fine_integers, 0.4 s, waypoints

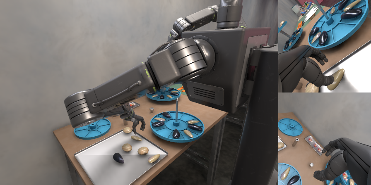R 414 -119 412, 0 0 -100, 98 17 0, 49, tips 13 9 104, 20 70 105, 5 70 105, -8 34 55, -18 33 50. L 405 94 64, 0 0 -100, -8 100 0, 37, tips 12 -15 104, 20 -64 105, 6 -64 105, -8 -34 55, -18 -33 50. Base. Camera -157 557 566, 71 -61 -35, -66 -75 -5
41361,-11924,41249,20178,24065,11,4890,1260,854,10426,2000,6997,10503,543,7011,10518,-838,3387,5514,-1795,3269,4984,40514,9385,6410,1234,-31384,10,3703,1226,-1465,10440,1982,-6422,10512,556,-6435,10540,-802,-3358,5539,-1813,-3257,5006,0,0,0

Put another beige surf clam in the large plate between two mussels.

41358,-11981,41243,20362,23896,-15,4866,1199,939,10421,1997,7015,10503,540,7029,10521,-840,3385,5519,-1775,3271,4993,41942,10592,5746,1729,-31380,-9,3698,1249,-1470,10444,1979,-6430,10510,577,-6324,10564,-805,-3403,5503,-1782,-3244,4922,48,37,7
